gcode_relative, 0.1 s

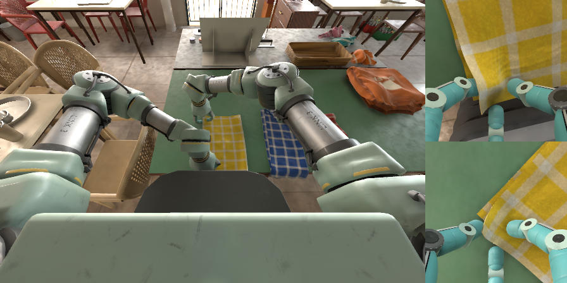R 587 45 824, 22 -8 -97, -95 -23 -19, 28, tips 0 -23 147, 19 11 147, -19 11 147. L 301 25 825, 0 -10 -100, 31 -94 9, 29, tips 0 23 147, 19 -11 147, -19 -11 147. Base. Head 0 58. Camera 96 1 1389, 53 0 -85, 0 -100 0

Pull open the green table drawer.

T1 G91 G1 X0.9 Y2.0 Z-0.1 A1.6 B0.2 C0.1 S30.0
T2 G91 G1 X-0.4 Y3.5 Z0.1 A1.9 B-0.1 C-0.6 S29.6
